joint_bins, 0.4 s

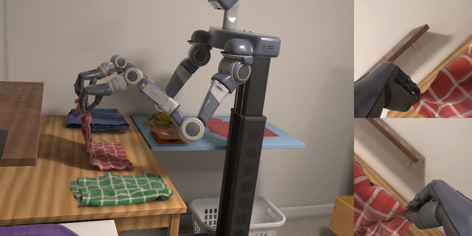R joints 13 38 -16 90 19 -68 -6, 649 -160 1072, 36 10 -93, 90 23 38, 0, tips 16 38 125, 22 50 126, 4 50 125, -13 47 122, -28 49 110. L joints 17 43 -37 90 15 -65 14, 648 97 1072, 37 -8 -93, -90 22 -38, 0, tips 13 -38 125, 21 -49 125, 2 -46 125, -12 -47 122, -27 -49 109. Torso joints 654. Base. Camera 766 1638 1493, -30 -92 -27, -96 28 9

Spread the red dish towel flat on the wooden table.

128 128 128 129 128 127 128 0 128 128 128 128 128 128 128 128 128 128 128 128 128 128 128 128 127 128 129 127 128 128 0 128 128 128 128 128 128 128 128 128 128 128 128 128 128 128 128 128 128 128
